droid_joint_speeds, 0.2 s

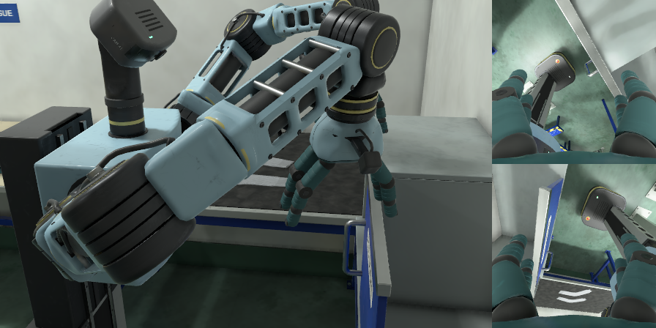R joints 130 45 -95 90 -52 108 33, 422 -182 1260, -6 16 -98, -94 -33 0, 112, tips 19 -66 131, 19 66 131, -19 66 131, -19 -66 131. L joints 150 41 -124 92 -49 100 6, 437 224 1246, 1 0 -100, 82 -57 0, 112, tips 19 66 131, 19 -66 131, -19 -66 131, -19 66 131. Torso joints 724. Base. Camera 424 -791 1562, -19 91 -38, 98 19 -2

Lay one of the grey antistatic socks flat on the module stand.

[0.00, 0.00, 0.00, 0.00, 0.00, 0.00, 0.00, 0.00, 0.000, 0.000, 0.000, 0.000, 0.000, 0.000, 0.000, 0.000, 0.000, 0.000, 0.000, 0.000, 0.14, 0.21, 0.15, 0.34, 0.04, 0.11, 1.54, 0.00, 0.000, 0.000, 0.000, 0.000, 0.000, 0.000, 0.000, 0.000, 0.000, 0.000, 0.000, 0.000, 0.001, 0.000, 0.000, 0.00]
